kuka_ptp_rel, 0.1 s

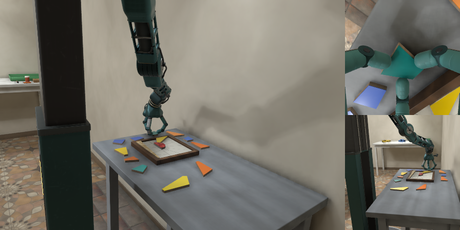R joints -52 29 39 41 -49 104, 336 403 816, 3 0 -100, 25 -97 1, 33, tips 0 -25 136, 22 13 137, -22 13 137. Torso joints 823. Base. Camera -176 -701 1230, 47 84 -25, 88 -48 4

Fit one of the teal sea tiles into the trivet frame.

PTP_REL {A1 -0.05, A2 -1.45, A3 4.92, A4 -1.39, A5 -4.73, A6 -4.82}
GRIP(18.7)
